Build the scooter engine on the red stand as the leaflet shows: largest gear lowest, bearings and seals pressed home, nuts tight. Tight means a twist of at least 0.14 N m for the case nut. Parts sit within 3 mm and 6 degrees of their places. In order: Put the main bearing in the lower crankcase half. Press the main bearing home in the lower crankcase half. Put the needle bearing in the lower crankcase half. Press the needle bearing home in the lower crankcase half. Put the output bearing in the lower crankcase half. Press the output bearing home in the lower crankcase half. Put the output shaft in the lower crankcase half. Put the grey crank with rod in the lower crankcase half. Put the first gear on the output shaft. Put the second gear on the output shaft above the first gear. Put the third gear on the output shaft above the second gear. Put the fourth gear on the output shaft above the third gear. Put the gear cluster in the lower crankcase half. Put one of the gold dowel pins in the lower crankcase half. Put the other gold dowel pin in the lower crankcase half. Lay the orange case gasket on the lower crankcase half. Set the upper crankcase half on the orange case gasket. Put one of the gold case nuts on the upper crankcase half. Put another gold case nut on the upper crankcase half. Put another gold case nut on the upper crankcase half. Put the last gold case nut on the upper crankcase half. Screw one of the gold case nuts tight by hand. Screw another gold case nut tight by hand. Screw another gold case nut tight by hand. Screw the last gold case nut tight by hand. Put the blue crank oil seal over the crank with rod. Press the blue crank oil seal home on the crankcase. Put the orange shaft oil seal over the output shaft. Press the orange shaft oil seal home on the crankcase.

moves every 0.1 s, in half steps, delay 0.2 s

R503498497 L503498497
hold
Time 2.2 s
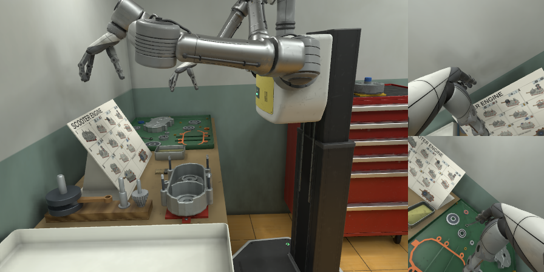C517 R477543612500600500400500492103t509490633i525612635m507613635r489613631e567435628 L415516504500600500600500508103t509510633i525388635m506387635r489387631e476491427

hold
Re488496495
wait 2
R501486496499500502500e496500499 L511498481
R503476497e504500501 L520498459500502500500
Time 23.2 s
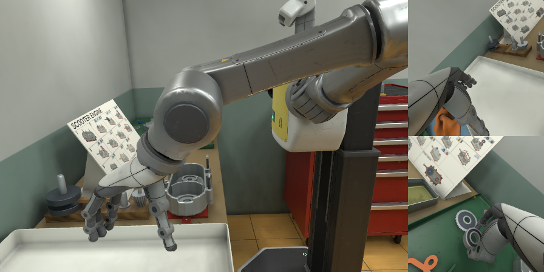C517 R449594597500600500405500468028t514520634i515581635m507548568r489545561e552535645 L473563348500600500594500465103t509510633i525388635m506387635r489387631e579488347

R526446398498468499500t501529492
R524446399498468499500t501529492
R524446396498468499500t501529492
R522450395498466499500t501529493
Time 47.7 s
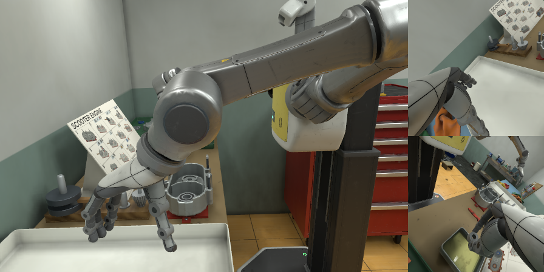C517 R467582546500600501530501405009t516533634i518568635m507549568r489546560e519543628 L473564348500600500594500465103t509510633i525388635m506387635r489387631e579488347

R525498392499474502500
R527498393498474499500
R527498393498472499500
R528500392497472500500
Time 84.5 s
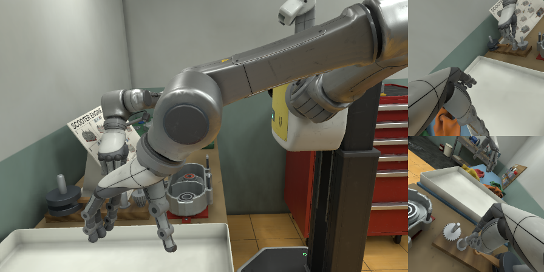C517 R439584437500600500499500400001t516538634i517563635m507547571r489545562e481543537 L473564347500600500594500465103t509510633i525388635m506387635r489387631e579487347

Rt501512496r500502499
R503496503t501512496i502488496
Rt501513496
R503490503t501513496i502487496
R503472503t501513496
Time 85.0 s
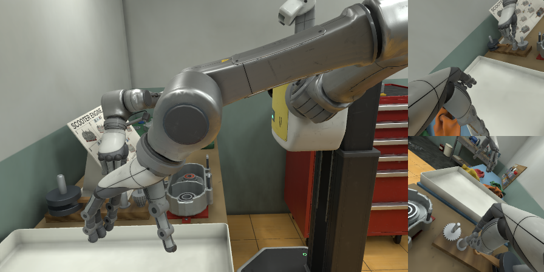C517 R439584437500600500499500400001t516538634i517563635m507548568r489547560e481543537 L473564347500600500594500465103t509510633i525388635m506387635r489387631e579487347

R503448503t501514495i502486495e496464499
R503422503499498502500t501515495
R508406507500496500500t502516494i503484494
R521402518500492500500t502517494i503483493
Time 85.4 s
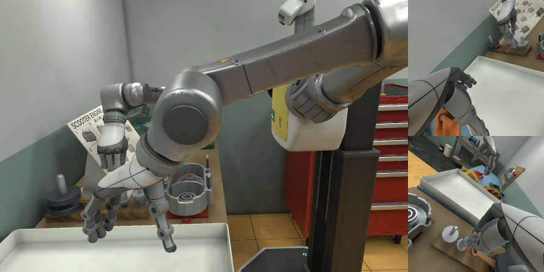C517 R439575437500600500499500400001t517538634i517563636m507548568r489547560e480537538 L473564347500600500594500465103t509510633i525388635m506387635r489387631e579487347

R541414535500488500500t502517494
R565444556500484500500t502517494
R581474571500482500500t502517494
R589492577501484498500t502517494
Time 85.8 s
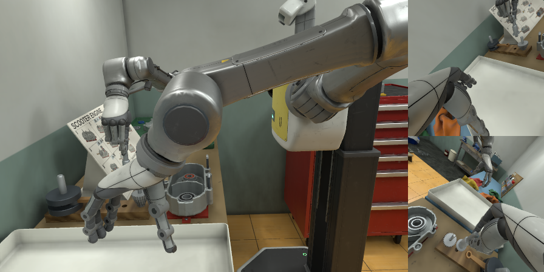C517 R445559442499600499505499400001t517538634i517563635m507548568r489547560e479531542 L473564347500600500594500465103t509510633i525388635m506387635r489387631e579487347

R592498577501486498500
R592498574501486498500e508514579
R590500576500484497500
R587500573501482496500
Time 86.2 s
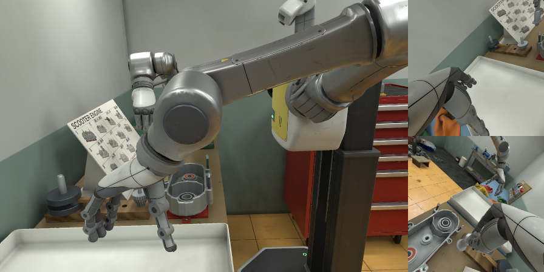C517 R465557459498600499518500402001t517538634i517563635m507548568r489547560e480535564 L473564347500600500594500465103t509510633i525388635m506387635r489387631e579487347

R581506568503482497500
R569520558503486497500
R551534545501490498500
R532542528500492497500
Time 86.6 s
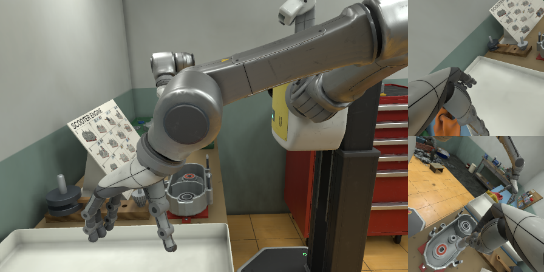C517 R480558471498600500528500404001t517538634i517563635m507548568r489547560e482537575 L473564348500600500594500465103t509510633i525388635m506387635r489387631e579487347

R518542516
R509534505501496498500
R504520501
R503508503
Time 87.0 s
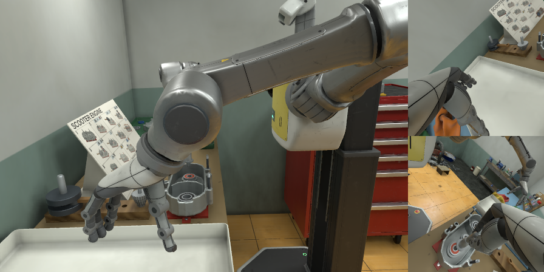C517 R486568476500600500533500405001t517538634i517563635m507548568r489547560e485545582 L473564347500600500594500465103t509510633i525388635m506387635r489387631e579487347

hold
hold
hold
hold
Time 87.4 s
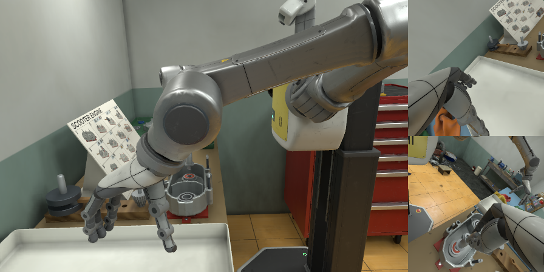C517 R486569476500600500533500406001t517538634i517563635m507548568r489547560e486545582 L473564347500600500594500465103t509510633i525388635m506387635r489387631e579487347

hold
hold
R500504500497500497500
R497512497495500493500
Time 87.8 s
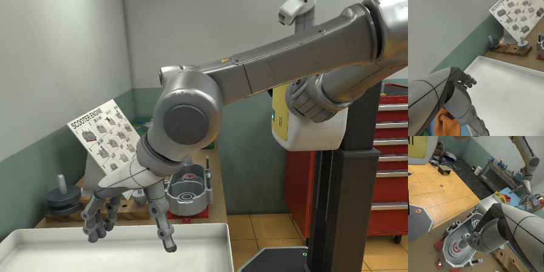C517 R486569476500600500533500406001t517538634i517563635m507548568r489547560e486545582 L473564347500600500594500465103t509510633i525388635m506387635r489387631e579487347

R497516497
R500514500
R502510501
R503508503
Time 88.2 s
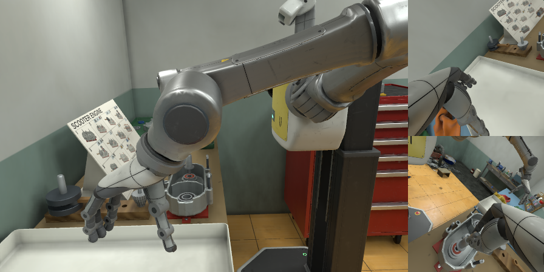C517 R485573475503600498533497406001t517538634i517563635m507548568r489547560e486549582 L473564347500600500594500465103t509510633i525388635m506387635r489387631e579487347

hold
hold
R502496501
hold
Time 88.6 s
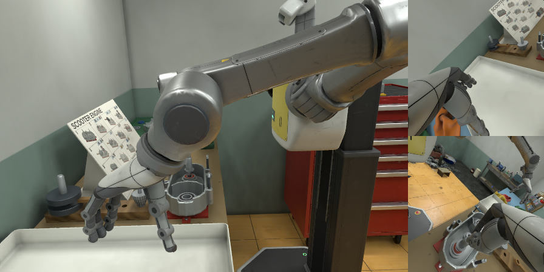C517 R485574475503600498533497406001t517538634i517563635m507548568r489547560e487550582 L473564347500600500594500465103t509510633i525388635m506387635r489387631e579487347

hold
hold
hold
R503498503
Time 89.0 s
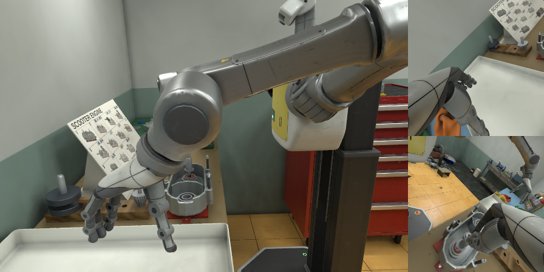C517 R485574475503600498533497406001t517538634i517563635m507548568r489547560e487550582 L473564347500600500594500465103t509510633i525388635m506387635r489387631e579487347

R503502503
R503506503
R503508503
R503508503
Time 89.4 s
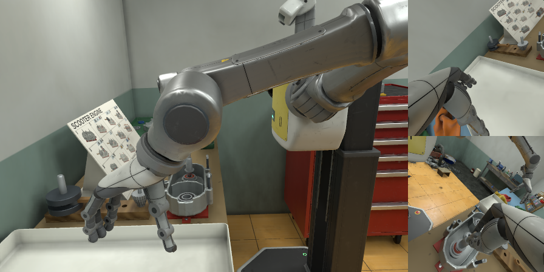C517 R486575476503600498533497406001t517538634i517563635m507548568r489547560e487550582 L473564347500600500594500465103t509510633i525388635m506387635r489387631e579487347

R502508501
R502508501
R502506501
R503506503
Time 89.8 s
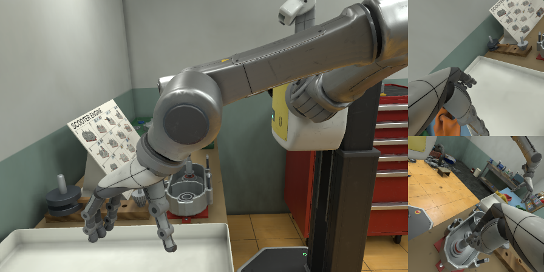C517 R485577476503600498533497406001t517538634i517563635m507548568r489547560e487551582 L473564347500600500594500465103t509510633i525388635m506387635r489387631e579487347

R503506503
R503508503
R502506501
R502504501
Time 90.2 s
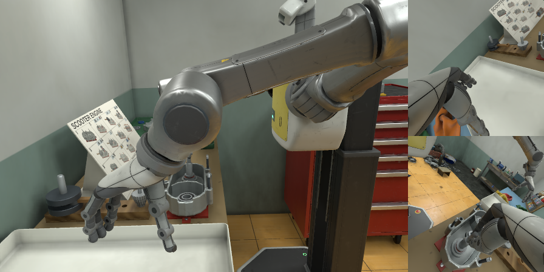C517 R486580476503600498533497406001t517538634i517563635m507548568r489547560e488553582 L473564347500600500594500465103t509510633i525388635m506387635r489387631e579487347

hold
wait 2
Lr500509501
Lr499540495
Li501500500r500565467
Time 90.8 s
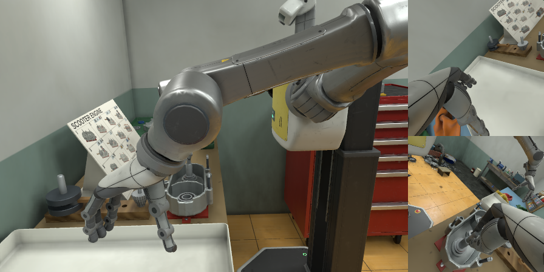C517 R486580476503600498533497406001t517538634i517563635m507548568r489547560e488553582 L473564347500600500594500465103t509510633i525388635m506387635r489389632e579487347

Lr500553446
Lr502524454
Lr501504477
Lr501501493
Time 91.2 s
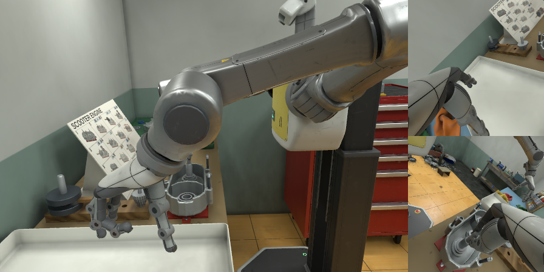C517 R486580476503600498533497406001t517538634i517563635m507548568r489547560e488553582 L473564347500600500594500465103t509510633i526388635m506387635r489456587e579487347

Rt504518494i502484494 Lr500500495
hold
Lr500499498e501514493
hold
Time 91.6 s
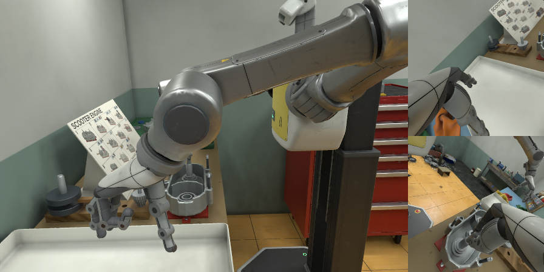C517 R486580476503600498533497406001t517539634i517563635m507548568r489547560e488553582 L473564347500600500594500465103t509510633i526388635m506387635r489457572e579487347

Le502522491
hold
Le502522491
hold
